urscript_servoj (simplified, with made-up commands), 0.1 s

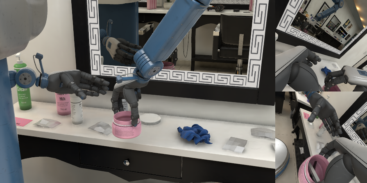R joints 40 97 -115 130 -54 -12 94, 223 -407 165, 0 0 -100, 67 74 0, 92, tips 21 10 176, 34 124 178, 9 124 178, -15 61 79, -31 60 72. L joints -13 20 -58 115 10 -16 70, 271 -256 243, -20 -94 -29, -98 20 3, 136, tips 21 15 175, 30 -149 177, 6 -149 178, -18 -150 173, -40 -147 146. Torso joints 679. Camera -983 -801 746, 90 26 -35, 27 -96 -1
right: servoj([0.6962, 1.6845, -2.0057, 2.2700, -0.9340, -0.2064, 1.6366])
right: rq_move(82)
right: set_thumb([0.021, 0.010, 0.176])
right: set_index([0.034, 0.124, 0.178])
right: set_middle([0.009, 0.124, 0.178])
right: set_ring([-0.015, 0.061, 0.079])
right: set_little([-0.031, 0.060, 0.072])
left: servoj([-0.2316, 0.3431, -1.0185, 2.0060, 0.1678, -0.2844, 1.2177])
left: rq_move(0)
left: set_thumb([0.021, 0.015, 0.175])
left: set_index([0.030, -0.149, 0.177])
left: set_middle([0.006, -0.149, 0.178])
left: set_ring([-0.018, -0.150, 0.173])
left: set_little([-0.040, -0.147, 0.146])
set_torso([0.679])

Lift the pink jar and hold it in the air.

right: servoj([0.6886, 1.6754, -2.0410, 2.2773, -1.0389, -0.1687, 1.6327])
right: rq_move(110)
right: set_thumb([0.022, 0.027, 0.176])
right: set_index([0.034, 0.115, 0.178])
right: set_middle([0.009, 0.115, 0.177])
right: set_ring([-0.015, 0.062, 0.079])
right: set_little([-0.030, 0.059, 0.072])
left: servoj([-0.1731, 0.3806, -1.1189, 1.7966, 0.2613, 0.0691, 1.2542])
